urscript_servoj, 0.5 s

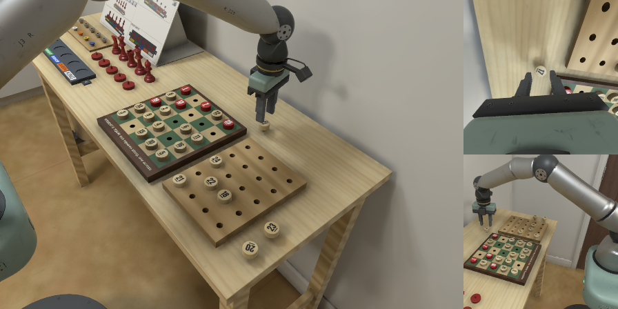R joints -3 56 -18 65 17 61 60, 699 -74 59, 0 0 -100, -97 -25 0, 37. Torso joints 491. Camera 159 -577 588, 48 56 -68, 78 -63 4
servoj([-0.0524, 0.9772, -0.3141, 1.1385, 0.2949, 1.0660, 1.0466])
rq_move(169)
set_torso([0.491])

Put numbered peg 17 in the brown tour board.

servoj([-0.0562, 0.9892, -0.3211, 1.1410, 0.3060, 1.0544, 1.0873])
